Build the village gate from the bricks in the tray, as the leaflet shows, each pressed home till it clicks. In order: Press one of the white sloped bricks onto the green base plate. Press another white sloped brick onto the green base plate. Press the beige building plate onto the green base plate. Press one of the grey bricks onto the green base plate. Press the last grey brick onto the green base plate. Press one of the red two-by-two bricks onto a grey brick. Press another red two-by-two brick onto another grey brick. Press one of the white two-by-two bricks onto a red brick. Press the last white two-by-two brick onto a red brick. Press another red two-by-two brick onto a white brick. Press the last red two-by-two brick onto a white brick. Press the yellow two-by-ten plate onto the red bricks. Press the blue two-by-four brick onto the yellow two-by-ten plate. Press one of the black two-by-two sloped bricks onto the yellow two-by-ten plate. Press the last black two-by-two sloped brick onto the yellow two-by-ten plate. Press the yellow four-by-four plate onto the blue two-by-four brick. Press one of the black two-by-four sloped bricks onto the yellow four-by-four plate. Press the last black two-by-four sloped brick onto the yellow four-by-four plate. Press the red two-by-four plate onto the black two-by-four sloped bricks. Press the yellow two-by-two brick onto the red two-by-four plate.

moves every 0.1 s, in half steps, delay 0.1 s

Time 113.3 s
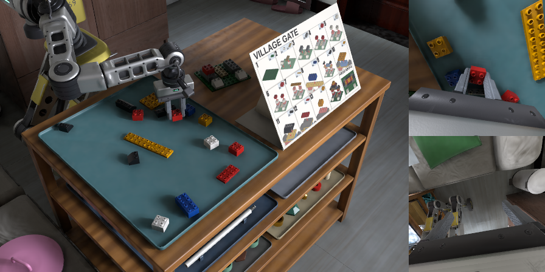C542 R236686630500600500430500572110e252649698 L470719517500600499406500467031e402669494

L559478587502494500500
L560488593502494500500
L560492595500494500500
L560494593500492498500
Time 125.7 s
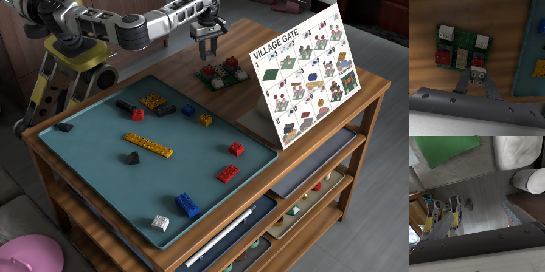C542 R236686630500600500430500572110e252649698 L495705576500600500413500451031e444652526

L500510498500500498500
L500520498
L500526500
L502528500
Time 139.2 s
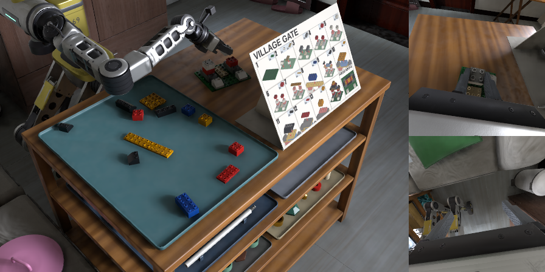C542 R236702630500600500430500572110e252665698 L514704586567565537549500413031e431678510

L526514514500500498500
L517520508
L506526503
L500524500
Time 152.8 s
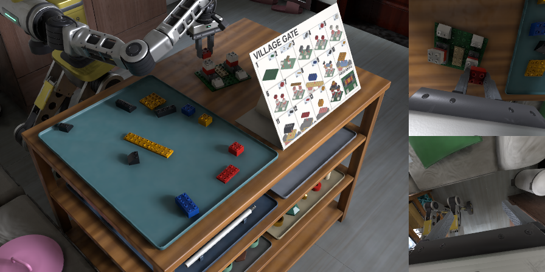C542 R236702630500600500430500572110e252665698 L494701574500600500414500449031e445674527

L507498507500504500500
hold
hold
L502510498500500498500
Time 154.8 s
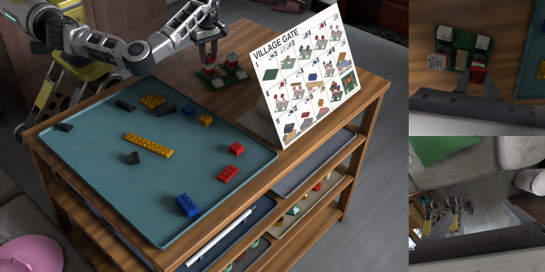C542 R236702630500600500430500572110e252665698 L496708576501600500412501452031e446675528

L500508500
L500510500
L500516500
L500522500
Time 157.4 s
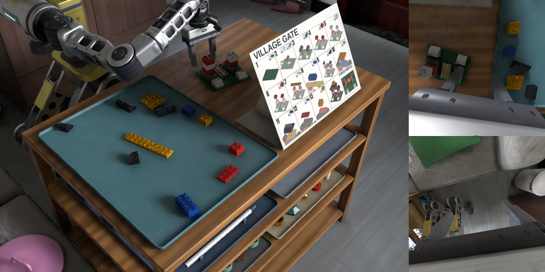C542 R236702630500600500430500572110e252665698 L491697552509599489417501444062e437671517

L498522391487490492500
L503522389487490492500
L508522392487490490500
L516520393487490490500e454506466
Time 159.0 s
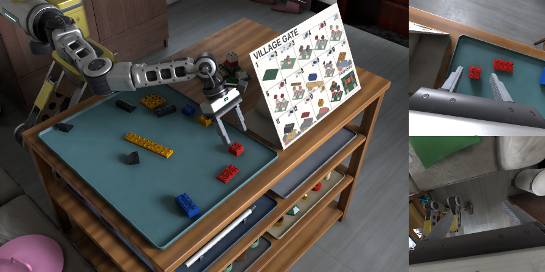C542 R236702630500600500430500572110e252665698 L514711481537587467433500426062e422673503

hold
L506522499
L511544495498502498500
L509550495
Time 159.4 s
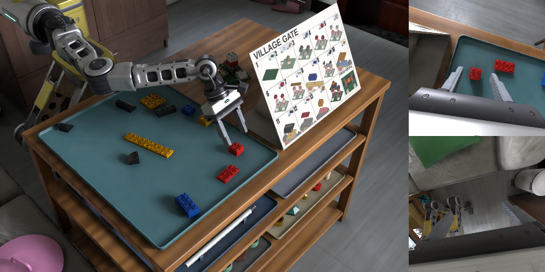C542 R235702630500600500430500572110e252665698 L515714480537587467433500426062e423673503

L504542499
L500528500
L500518500
L500510500
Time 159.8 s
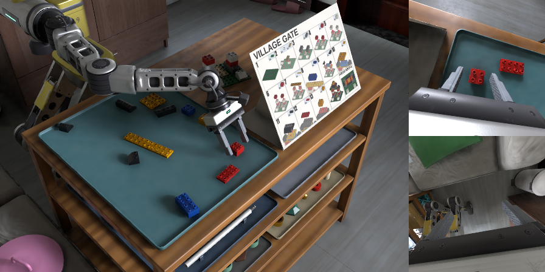C542 R236702630500600500430500572110e252665698 L516721480537586466432500426062e423673503

L500506500
hold
hold
L500500500500500500460
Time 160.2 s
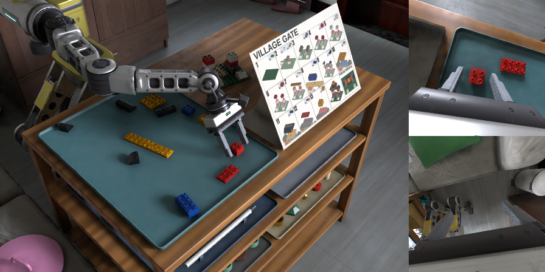C542 R236702630500600500430500572110e252665698 L516722480537586466432500426062e423673503

L500500500500500500460
L500500500500500500460
L500500500500500500490
L500500500500500500490
L500500500500500500490
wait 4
L497476504500498500500
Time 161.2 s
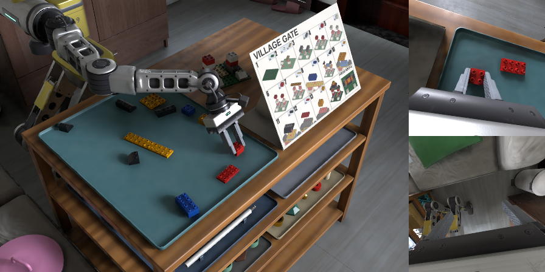C542 R236702630500600500430500572110e252665698 L516723480537586466432500426031e423673503

L492454511500494500500
L475450537500482500500
L455460563500472502500
L444472583502466502500e440504466
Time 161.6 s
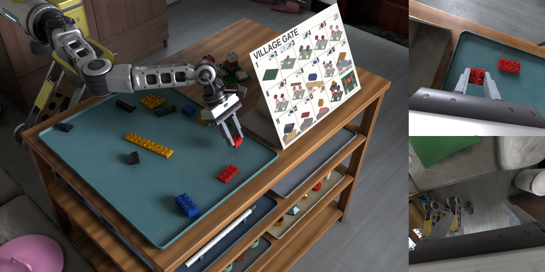C542 R236702630500600500430500572110e252665698 L513715483540586468437500422031e420673501

L447480594502464500500e447506473
L462486604502464500500e467508488
L481486609502464502500
L505486612500464502500
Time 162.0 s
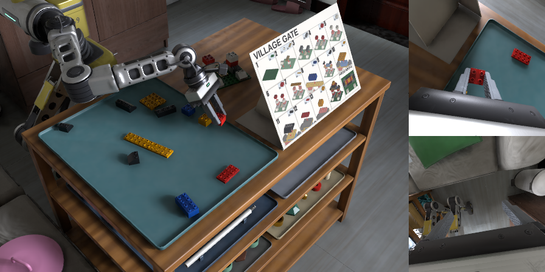C542 R235702630500600500430500572110e252665698 L503710502546586479459500409031e409674496

L519488614500462502500
L527488613502464500500
L530488611502464500500
L526486610500464500500
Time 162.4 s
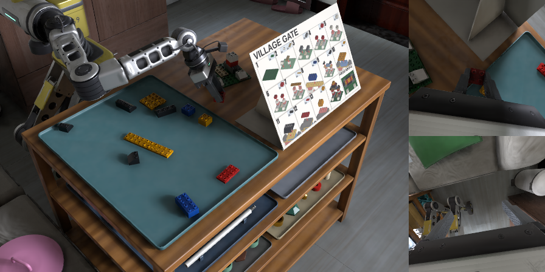C542 R236702630500600500430500572110e252665698 L506707526549587492484500401031e416674499

L521486612500464500500
L515488613500464500500
L511490612500464500500
L507488612502464500500
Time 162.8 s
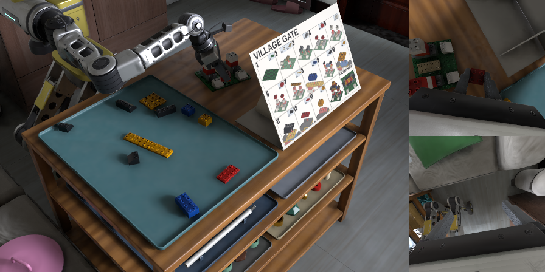C542 R236702630500600500430500572110e252665698 L511704550549587505510500401031e427673506

L505486612502464500500
L504484605500466500500
L501484595500470500500
L500484573500476500500
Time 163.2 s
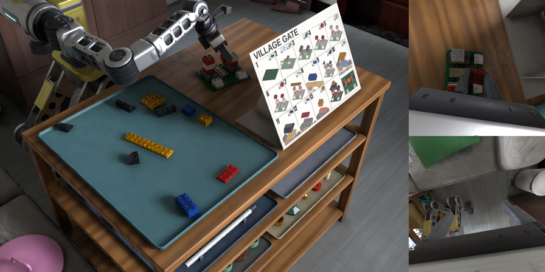C542 R236702630500600500430500572110e252665698 L512702573546587517536500407031e436672515

L499486552500482498500
L501492526
L501496508502498500500
hold
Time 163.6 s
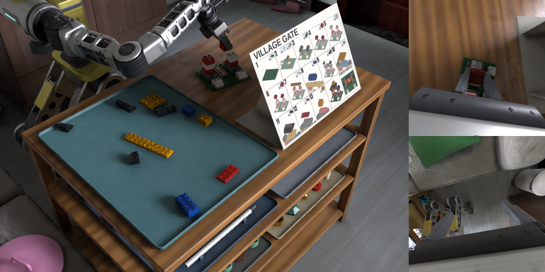C542 R236702630500600500430500572110e252665698 L512699585544587523548499412031e441671521

L500500500
hold
L511504506
L523506511
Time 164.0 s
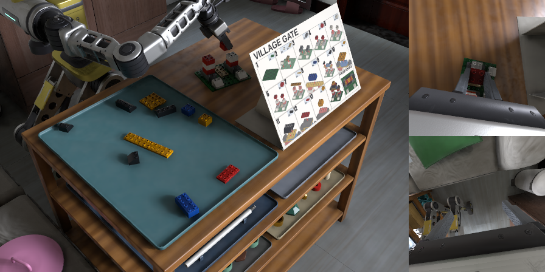C542 R236702630500600500430500572110e252665698 L512699585544587524548500412031e441671521

L526510516500498498500
L524514515
L515522508
L508528503
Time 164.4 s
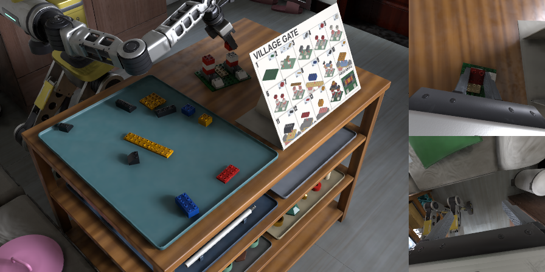C542 R236702630500600500430500572110e252665698 L517701588544586525549500413031e444672525

L500524498
L500516500
L500508500
hold
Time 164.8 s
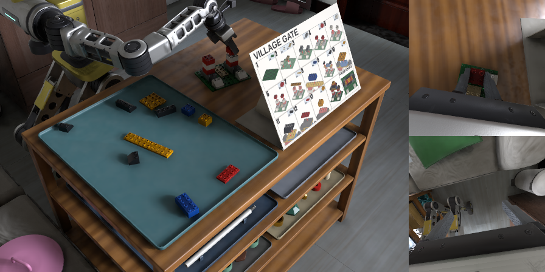C542 R236702630500600500430500572110e252665698 L518706588544586525549500413031e443672525

hold
L500500500
hold
L500502500
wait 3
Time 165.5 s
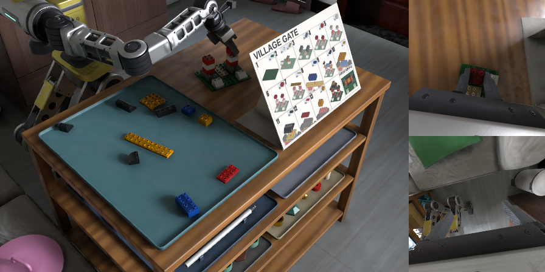C542 R236702630500600500430500572110e252665698 L518706588544586525549500413031e443672525

L502498502
hold
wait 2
L500502500
L500504500
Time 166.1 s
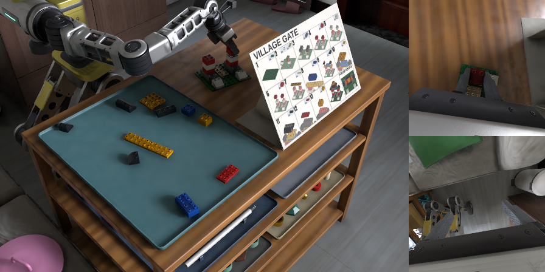C542 R236702630500600500430500572110e252665698 L518706589544586525549500413031e444672525

L500508500
L500512500
L498520500
L498528498
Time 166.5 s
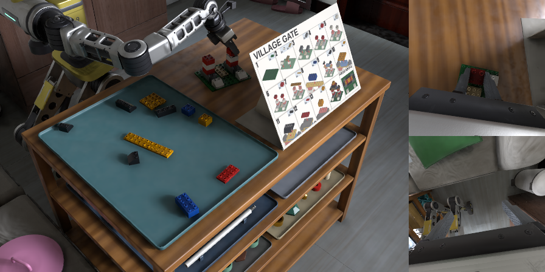C542 R235702630500600500430500572110e252665698 L518707589545586525549500413031e443672525

L498530498
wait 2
L500526498
L500522500
hold
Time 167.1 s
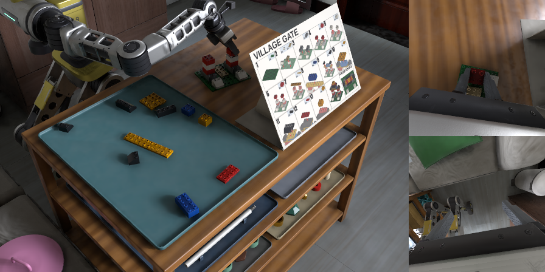C542 R235703630500600500430500572110e252665698 L518707589546585525549500413031e443673524

hold
L500508500500500502500
L500496500500500500500
L500482500
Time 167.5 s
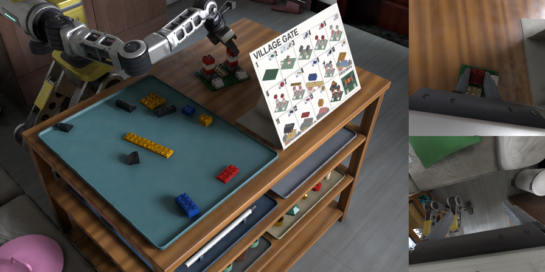C542 R235702630500600500430500572110e252665698 L518707589545586525549500413031e443673525

L500470500
L500468500
L496472497
L476480487500500502500
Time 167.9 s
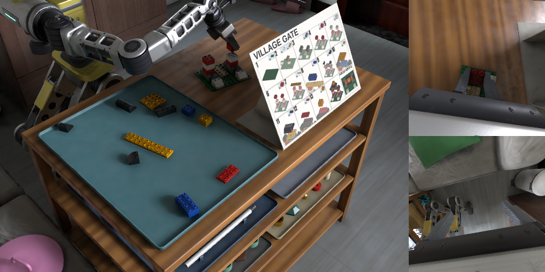C542 R236702630500600500430500572110e252665698 L518701588545586525549500413031e444672525

L457490474
L468496480
L487498492
L498500500500500502500
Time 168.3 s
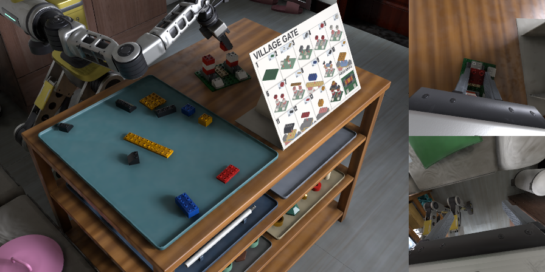C542 R235702630500600500430500572110e252665698 L512699585545586525549500413031e440672520

hold
L504500501
L513504508
L522506513
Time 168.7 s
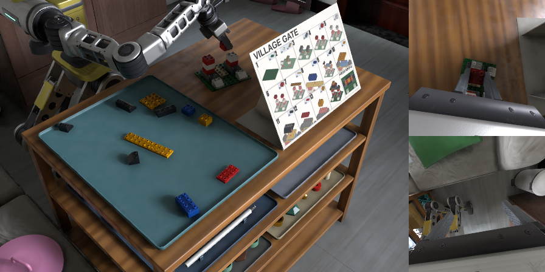C542 R236702630500600500430500572110e252665698 L512699585544586525548501413031e440672520

L526512516
L526516516
L517524510
L506528503
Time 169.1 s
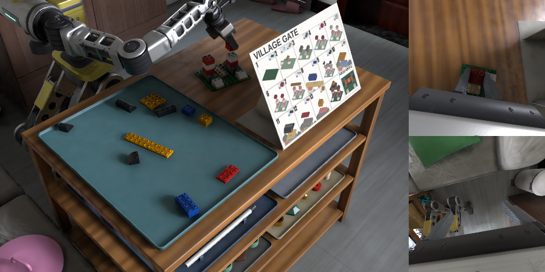C542 R236702630500600500430500572110e252665698 L518702588544586525549501413031e443672525

L500524500
L500516500
L500508500
hold
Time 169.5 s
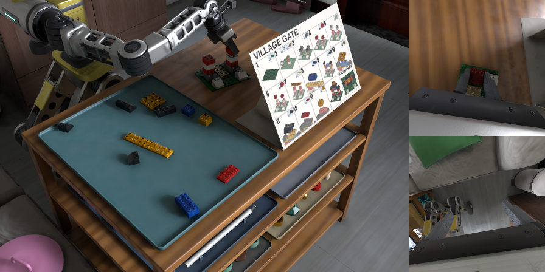C542 R236702630500600500430500572110e252665698 L518706588544586525549500413031e443672525

hold
L500502500
L500506500
L500510500
L500512500
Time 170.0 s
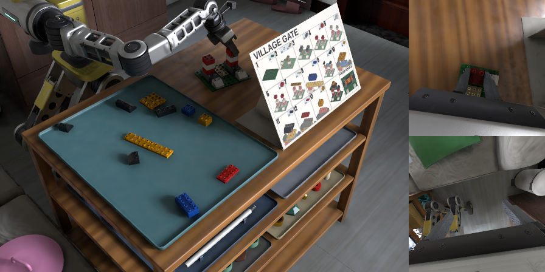C542 R236702630500600500430500572110e252665698 L518707588544586525549501413031e443673524

L500520500498500502500
L500526500
L500524500
hold
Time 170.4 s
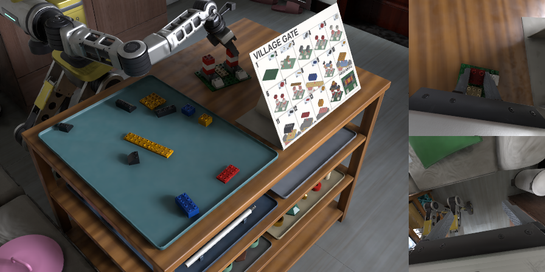C542 R235703630500600500430500572110e252665698 L518708588545586525548500413031e443673524

hold
L500512500500500502500
L500502500
L500500500
L500500500500502500510
hold
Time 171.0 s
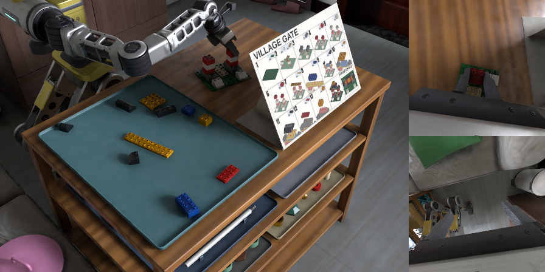C542 R236702630500600500430500572110e252665698 L518708588544586525549500413031e443673524

L500496500500500500500
L500476500
L497454496500502502500
L478448467497510506500
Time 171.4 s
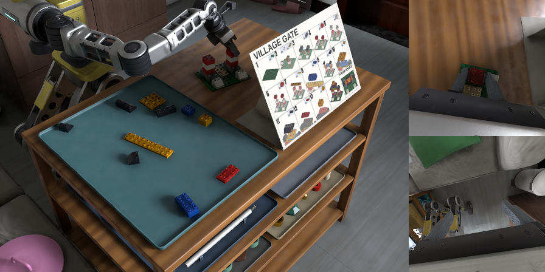C542 R236702630500600500430500572110e252665698 L518706588545586524548500412041e443672525

L460458436495520509500
L447480414494526511500
L440500407494528513521
L436512403494528515500
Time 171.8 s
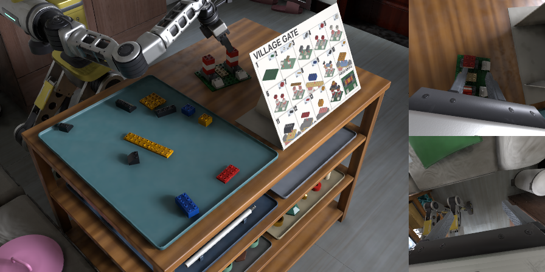C542 R235702630500600500430500572110e252665698 L511697577543589517537500407041e439671519

L436516405496528516500
L436516405496528516500
L436518403498528516500
L436518405498528516500e439512456
